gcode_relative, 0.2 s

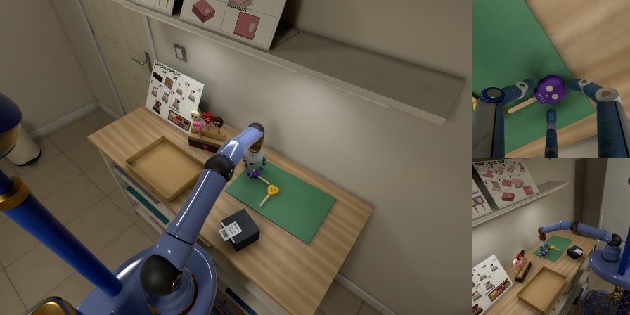R 677 174 39, 0 1 -100, 87 49 1, 64, tips 0 -40 147, 35 20 147, -34 20 147. Base. Camera 12 -321 1026, 50 46 -74, 67 -74 -1

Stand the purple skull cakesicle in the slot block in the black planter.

G91 G1 X0.4 Y-0.3 Z-3.9 A0.0 B0.0 C0.0 S63.4
